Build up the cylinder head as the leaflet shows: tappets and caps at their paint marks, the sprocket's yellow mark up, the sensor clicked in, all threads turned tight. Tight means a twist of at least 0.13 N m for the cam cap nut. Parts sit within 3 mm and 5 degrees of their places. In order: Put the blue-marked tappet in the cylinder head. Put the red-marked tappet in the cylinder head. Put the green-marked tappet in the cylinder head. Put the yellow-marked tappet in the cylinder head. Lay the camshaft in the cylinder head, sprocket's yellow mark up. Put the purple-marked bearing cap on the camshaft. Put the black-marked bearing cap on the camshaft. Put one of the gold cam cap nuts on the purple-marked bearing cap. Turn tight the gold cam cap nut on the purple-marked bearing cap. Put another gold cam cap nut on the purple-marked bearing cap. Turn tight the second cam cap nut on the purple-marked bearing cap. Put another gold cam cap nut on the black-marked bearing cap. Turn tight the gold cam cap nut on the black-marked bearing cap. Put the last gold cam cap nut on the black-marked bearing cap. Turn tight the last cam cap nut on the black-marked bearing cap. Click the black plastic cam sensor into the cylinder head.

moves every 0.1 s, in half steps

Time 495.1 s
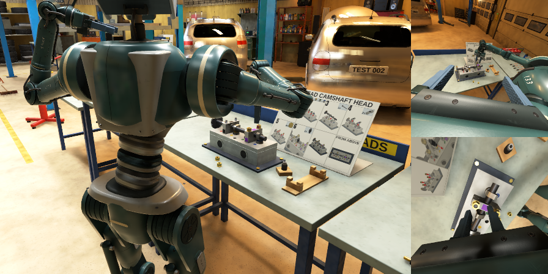C520 R551596553500600500480500402035e570558482 L420506537594531515516500401110e344560531

R407506450500422500500e514484487
R408530452498422501500e503508492
R413552454498422501500
R418562458499422503500
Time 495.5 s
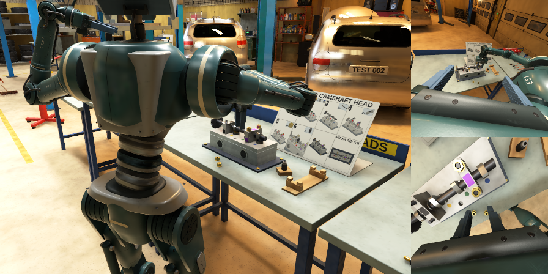C520 R532601543501600500538500408035e571558480 L420506537594531515516500401110e344560531

R423570460499424503500
R432576465500424500500
R443576471500430500500
R457572478500440500500
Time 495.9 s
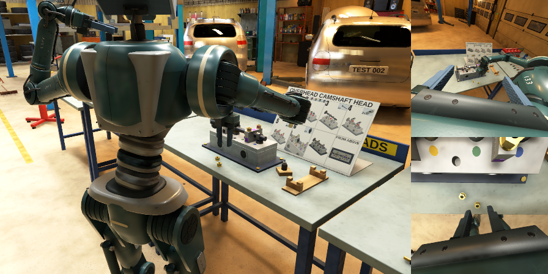C520 R518615537500600500578500437035e568565481 L420506537594531515516500401110e344560531

R476558487501454502500
R490540493501470502500
R499520498500486500500
hold
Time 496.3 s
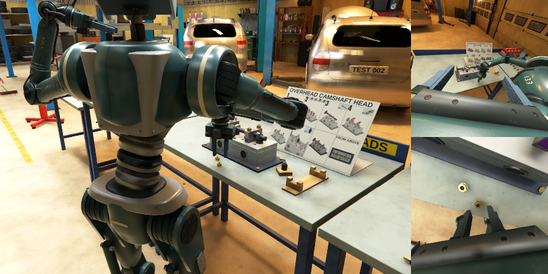C520 R513627534500600500593500464035e566568480 L420506537594531515516500401110e344560531

R501500502500500500500
hold
R500502500
R499514503
R497528503
